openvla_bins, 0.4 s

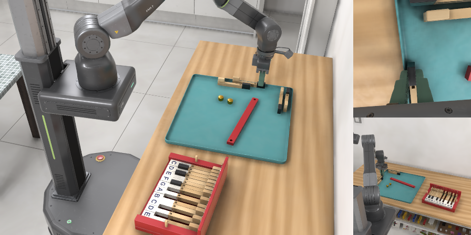R 339 -143 1652, 1 78 63, -27 61 -75, 11. Base. Camera 965, -1 -78 -63

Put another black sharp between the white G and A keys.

128 109 112 128 130 131 0 128 128 128
